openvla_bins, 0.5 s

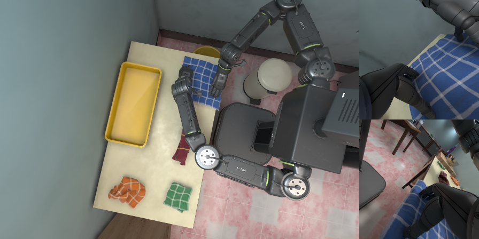R 193 -166 1000, -7 8 99, -21 97 -9, 81, tips 13 -6 103, 17 88 104, 3 89 105, -11 89 102, -24 87 86. L 43 -205 1003, 1 6 100, -21 98 -6, 81, tips 13 10 103, 18 -88 105, 3 -89 105, -11 -89 102, -23 -87 86. Base. Camera 995, 0 -8 -100

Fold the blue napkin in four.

128 128 128 128 128 128 255 127 128 128 128 128 128 128 128 129 128 128 128 128 128 128 128 128 128 128 128 128 255 128 129 127 128 128 128 128 128 128 128 128 128 128 128 128 128 128 128
